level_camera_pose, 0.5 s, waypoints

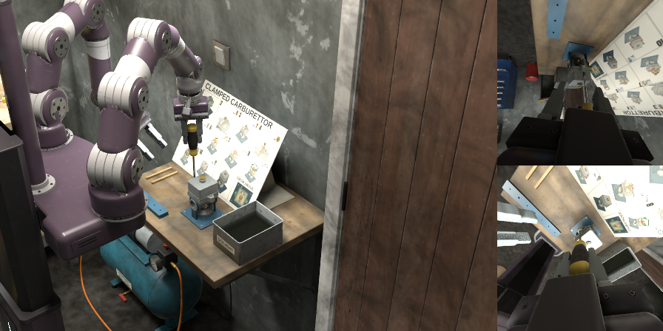R -159 998 1655, 0 100 0, 99 0 16, 30. L -274 1065 1695, 67 69 -28, 57 -23 79, 50. Base. Camera 1255, 0 55 83, 100 0 0
R460750664500600500599500516030 L432766674567569472557477579050 B500500500

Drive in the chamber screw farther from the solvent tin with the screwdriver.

R460751664500600500551500414000
